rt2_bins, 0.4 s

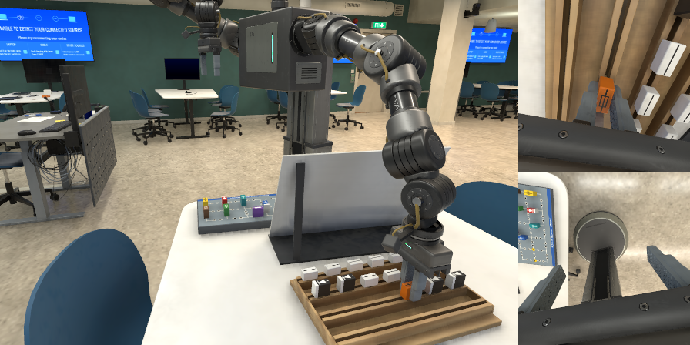R 300 -99 455, 0 0 -100, 0 -100 0, 110. L 277 791 49, 0 0 -100, -28 -96 0, 17. Base. Camera 817 1072 479, -50 -80 -32, -85 53 0

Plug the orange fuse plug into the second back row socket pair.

0 128 128 128 128 128 128 0 128 128 133 128 128 128 254 128 128 128
